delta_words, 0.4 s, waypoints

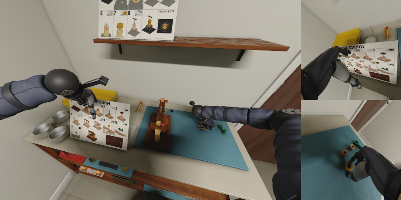R 377 605 437, 1 100 0, 99 -1 15, 15, tips 15 25 124, 15 66 125, 7 43 71, -10 40 62, -21 40 56. L -270 332 349, 0 100 0, 41 0 -91, 96, tips 15 13 123, 24 -106 124, 6 -106 125, -10 -40 66, -21 -39 59. Base. Camera 648, 0 63 78, 100 0 0

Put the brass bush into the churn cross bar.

R left 24 up 26 ccw 5 close 14t500507499i501493499m500500495r500500496l500500497 L right 0t500500500i500501500m500500500r500500500l500500500 B500500500
